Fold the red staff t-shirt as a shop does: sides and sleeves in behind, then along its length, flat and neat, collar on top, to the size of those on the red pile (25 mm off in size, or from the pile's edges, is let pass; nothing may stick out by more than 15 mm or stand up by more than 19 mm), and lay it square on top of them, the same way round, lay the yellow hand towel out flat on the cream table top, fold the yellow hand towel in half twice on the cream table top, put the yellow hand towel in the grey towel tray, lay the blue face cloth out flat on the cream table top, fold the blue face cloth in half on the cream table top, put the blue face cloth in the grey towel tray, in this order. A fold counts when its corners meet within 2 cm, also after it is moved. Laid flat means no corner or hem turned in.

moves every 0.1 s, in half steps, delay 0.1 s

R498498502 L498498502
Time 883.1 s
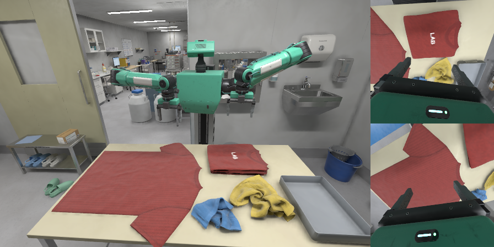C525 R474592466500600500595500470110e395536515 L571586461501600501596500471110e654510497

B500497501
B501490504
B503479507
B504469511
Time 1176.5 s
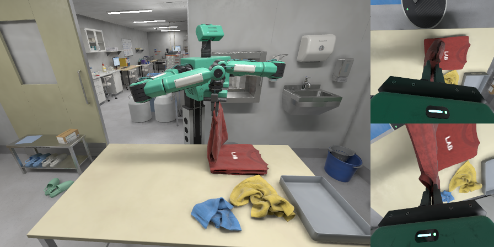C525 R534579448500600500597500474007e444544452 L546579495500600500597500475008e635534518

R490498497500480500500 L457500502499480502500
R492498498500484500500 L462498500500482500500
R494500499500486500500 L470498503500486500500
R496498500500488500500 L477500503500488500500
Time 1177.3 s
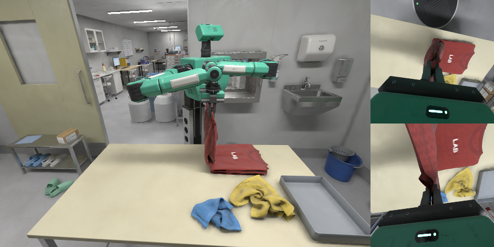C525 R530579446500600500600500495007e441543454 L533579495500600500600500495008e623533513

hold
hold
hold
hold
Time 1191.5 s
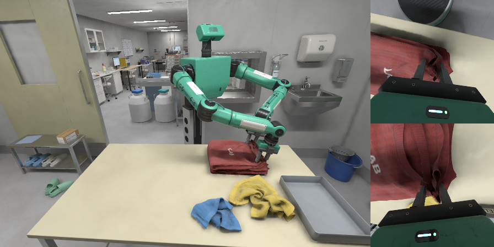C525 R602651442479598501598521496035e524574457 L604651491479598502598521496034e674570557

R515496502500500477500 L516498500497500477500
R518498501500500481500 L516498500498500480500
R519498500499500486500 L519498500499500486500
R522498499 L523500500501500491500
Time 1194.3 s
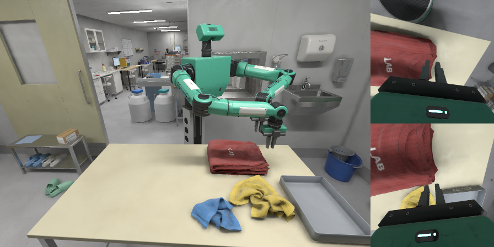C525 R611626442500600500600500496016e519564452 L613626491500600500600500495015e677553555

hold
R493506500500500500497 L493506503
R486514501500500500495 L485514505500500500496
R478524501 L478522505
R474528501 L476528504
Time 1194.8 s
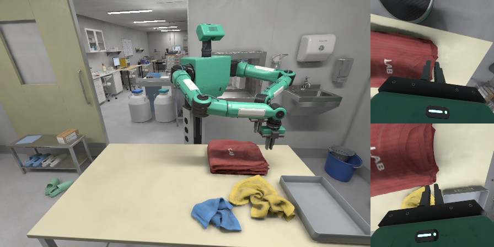C525 R609629442499600500600501496011e517565452 L611629491500600500600500495011e676554555

R472532500 L474534505
R474534501499502497496 L475534506500500500496
R476534502 L477534507
R477534503500500500495 L478536505500500500495
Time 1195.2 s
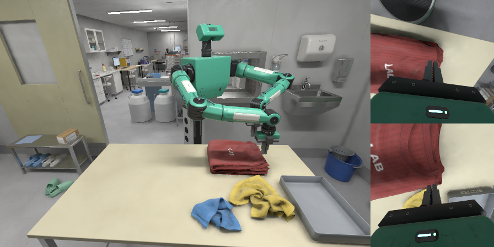C525 R603637441501600500600499495003e511569451 L605637492500600500600500495003e673560552

R482536503 L482536503e487518487
R486538501 L484538504
R490536501 L489538503498500499500
R491536504 L492538502
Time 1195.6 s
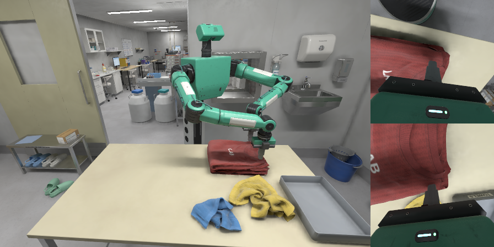C525 R600646441500600500600500495000e509573452 L602646493500600500600500495000e670565550

R493530503 L493532503
R496520502 L496522502
R499510502 L496512502
hold
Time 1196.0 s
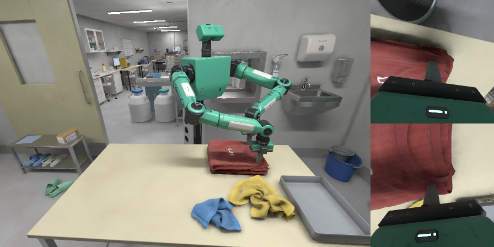C525 R599651441500600500600500495000e509576453 L601652493500600500600500495000e669568549

L499498502
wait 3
L501498503
R501498503
hold
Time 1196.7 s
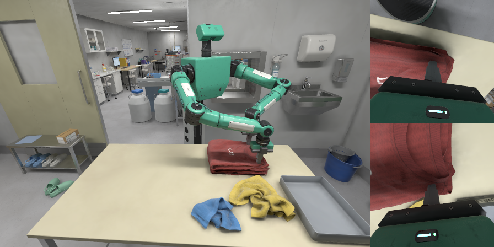C525 R599651441500600500600500495000e509576453 L601652493500600500600500495000e669568550

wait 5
L499500502
hold
R499500502
hold
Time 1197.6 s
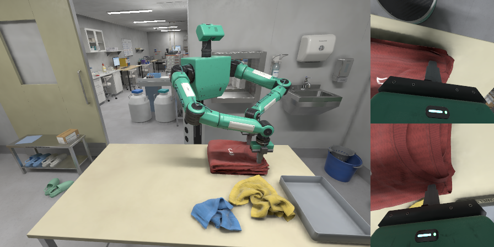C525 R599651441500600500600500495000e509576453 L601652493500600500600500495000e669568550

hold
L499500502
R498500503
hold
hold
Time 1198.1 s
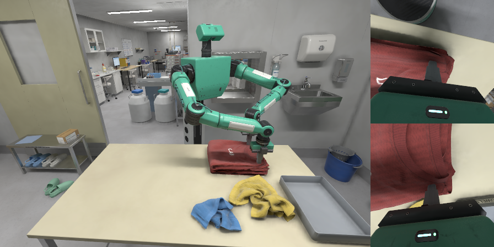C525 R599652442500600500600500495000e509576453 L601652493500600500600500495000e669568550

hold
L499500502
R500500500
hold
hold
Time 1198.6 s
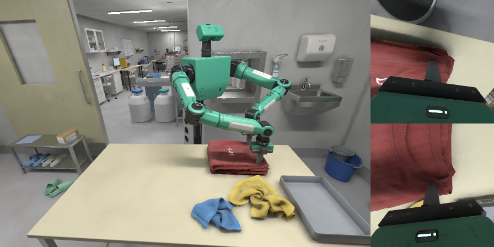C525 R599652441500600500600500495000e509576453 L601652493500600500600500495000e669568550

hold
R501500503 L502500501
R503502502 L504502500
R508502502 L509502501
R511500502 L511500502
R511498502 L511500502
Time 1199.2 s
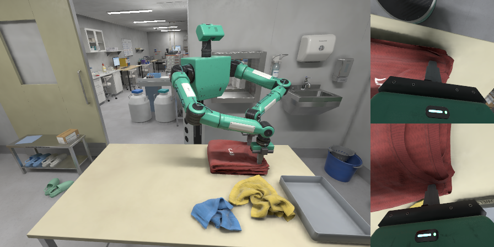C525 R600653442500600500600500495000e511576453 L603653493500600500600500495000e669568550

R507498500 L509498501
R503498502
hold
R499498502
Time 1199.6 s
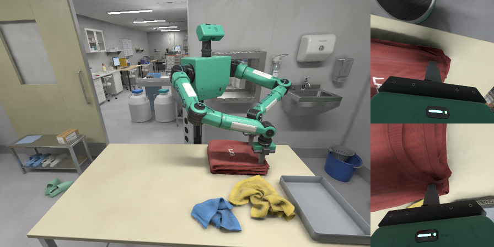C525 R602653441500600500600500495000e512576454 L604653493500600500600500495000e670568551

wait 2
L499500502
hold
R499500502 L499500502
L499500502
R499502502
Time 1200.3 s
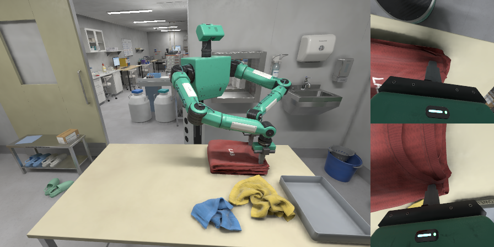C525 R602653441500600500600500495000e513577454 L604653493500600500600500495000e670568551

L499500502
R499500502
R499500502 L499500502
hold
R499500502
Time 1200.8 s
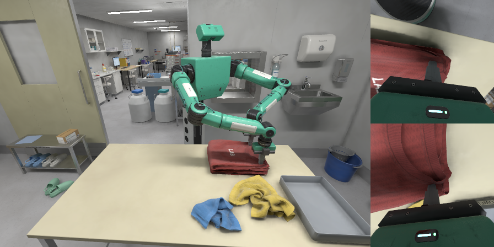C525 R602653441500600500600500495000e513577454 L604653493500600500600500495000e670569551

R499500502
L499500502
hold
R499500502
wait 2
L502500501
hold
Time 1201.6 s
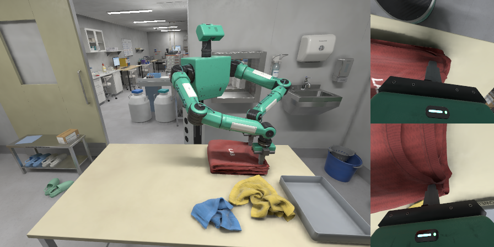C525 R602654441500600500600500495000e513577454 L604654493500600500600500495000e670569551

L499500502
hold
L499498502
hold
R502498501 L503498502
R506498501 L506498501
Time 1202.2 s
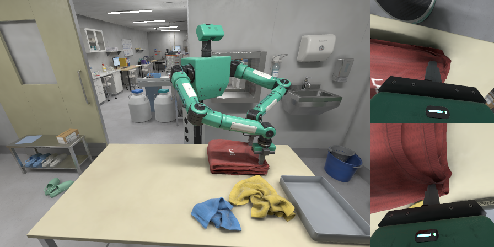C525 R602654441500600500600500495000e513577454 L605654493500600500600500495000e670569551

R509498501 L507498500
R508498502 L507500500
R506498501 L506500501
R504498500 L505498503
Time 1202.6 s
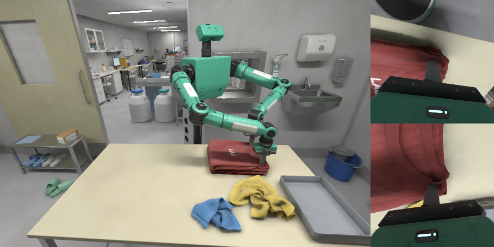C525 R604654441500600500600500495000e515577455 L606654493500600500600500495000e671568552

L503498502
hold
hold
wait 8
R499490502 L499490502
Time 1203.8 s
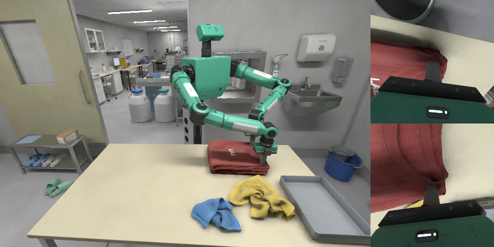C525 R605654441500600500600500495000e515577455 L607654493500600500600500495000e671568553

R499480502 L497480501
R497466501 L497466501
R495456501500500500510 L496456502500500500510
R488450500 L489452503
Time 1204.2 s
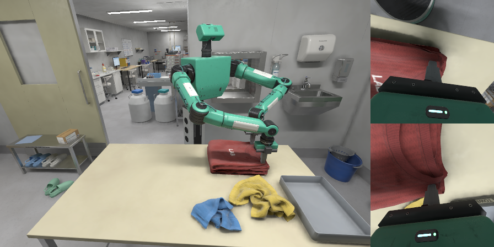C525 R605649441500600500600500495000e514574453 L607649493500600500600500495000e672565553

R482452499500500500521 L483452501500500500515
R471460498 L473458502
R461466499500500500510 L463466503500500500510e487484476
R456474499 L454474502
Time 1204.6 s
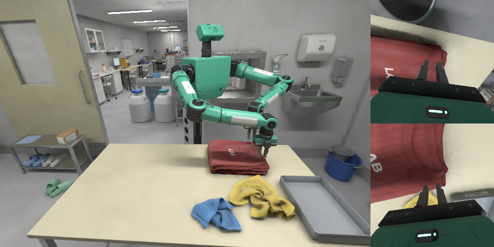C525 R601640441500600500600500495021e509570451 L604640493500600500600500495021e672562551

R452478499500500500508 L451478503500500500508
R450482498 L450482505
R449484499500500500507 L450484505500500500507
R451488500 L450488505
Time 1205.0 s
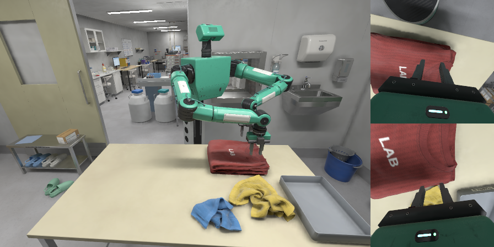C525 R589635440500600500600500495046e496568448 L592635493500600500600500495046e666561544

R450490498500500500506 L450490505500500500506
R450492498 L449492504
R449492499500500500506 L449494504500500500506
R451494500 L450496505
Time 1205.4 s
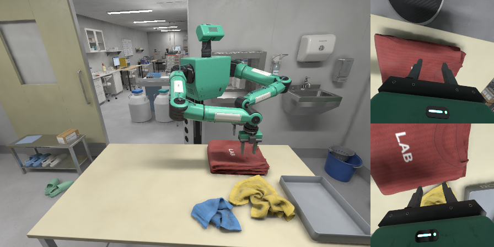C525 R580633440501600500600499495052e488567447 L582633494500600500600500495052e662562539

R453496500 L453496504e470498472
R464498502 L465496504e476496478
R477498503 L477498503e484504488
R489498503 L491500504
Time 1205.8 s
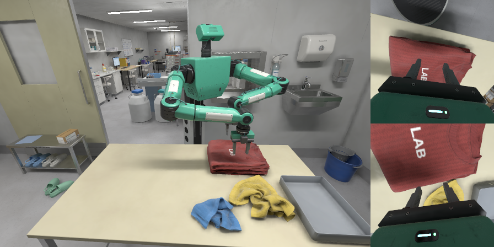C525 R569633439501600500600499495058e477566447 L572632494500600500600500495058e654563532

R499498502502500501503 L498498503500500500503
hold
hold
hold
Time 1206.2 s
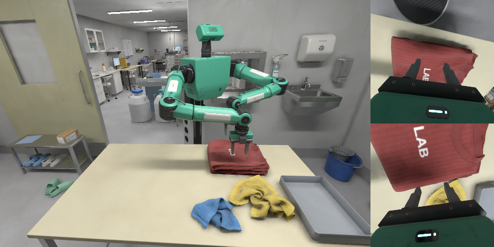C525 R569633439501600500600499495061e477566447 L571633494500600500600500495061e654563532

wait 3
R502498504 L502500504
hold
hold
L501498503
hold
R498498503499500502504 L498498503500500500504
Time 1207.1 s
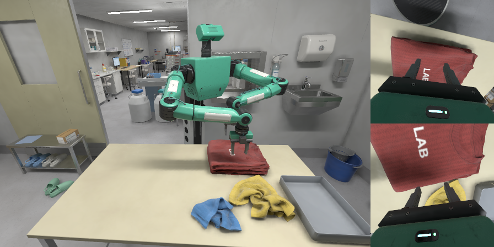C525 R569633439501600500600499495061e477566447 L571633494500600500600500495061e654563532

R485500505 L484502504
R469502505498500499511 L466504505500500500510
R456506504 L455506505
R451506503500500500519 L449506507499500502507
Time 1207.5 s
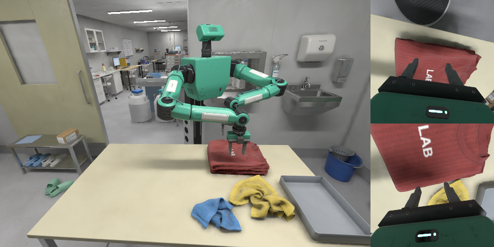C525 R563634440501600500600499495069e471565448 L565634495501600500600500495072e649565529

R450506502 L447508506
R453506504499500502505 L449508507500500500506
R457506505 L454506507
R463506503 L462504505
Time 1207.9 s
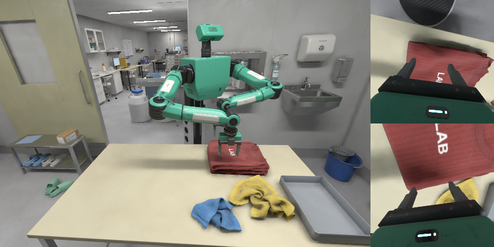C525 R552636440500600499600500495085e461565449 L554636496500600500600500495085e641568525

R479502504 L479502504
hold
hold
hold
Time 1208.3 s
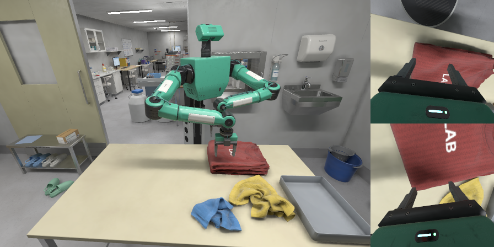C525 R549636440500600499600500495085e459565450 L551636496500600500600500495085e638569523

R498498499500500500497 L499498506499500502497
R496498495500500500490 L497500510499500502490
R494500491 L495500516500500500500
R491500488500500500490 L495500520500500500489e498498499
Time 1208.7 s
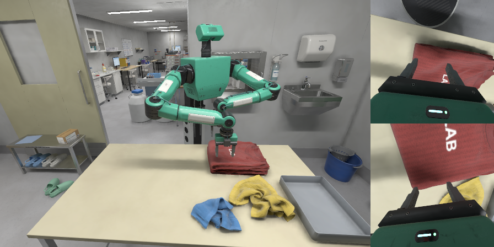C525 R549636439500600499600500495075e458565450 L550636497500600500600500495075e639569524

R489502484 L494502525
R488504481500500500489 L494504525500500500489
R488506481 L492508525
R488506481500500500487 L492508525500500500488
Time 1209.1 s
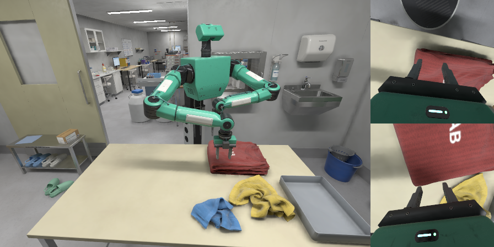C525 R546637435500600500600500495054e457564450 L549637501500600500600500495053e638569524

R490508482 L493510524
R490512482 L493512524
R490514485 L492514521
R491516488 L491518518
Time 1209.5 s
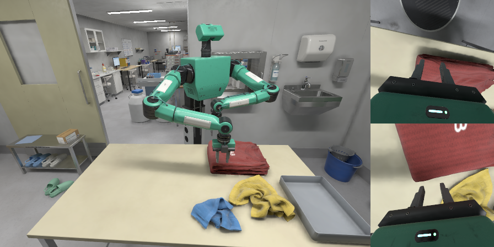C525 R543640430500600500600500495041e456565451 L547640507500600500600500495041e637573524

R492520490 L492520516
R494520491 L495520516
R495520492 L496522514
R497522493 L495524511
